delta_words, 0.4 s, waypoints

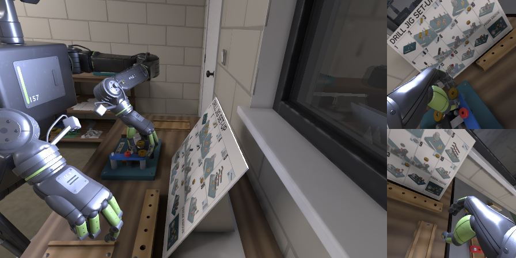R -169 354 286, -1 100 0, 98 1 -22, 50, tips 15 14 124, 24 79 125, 6 79 125, -10 41 66, -21 39 59. L -154 386 621, -1 100 -1, -100 -1 8, 32, tips 15 -23 125, 24 -71 126, 6 -70 125, -10 -40 66, -22 -39 59. Base. Camera 478, 2 43 90, 100 -6 0

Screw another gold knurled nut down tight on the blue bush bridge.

R down 1 tipaway 0t500500500i500500500m500500500r500500499l501500499 L down 3 tipaway 1 ccw 49 close 1t500500500i500500500r500500500l500500500 B500500500
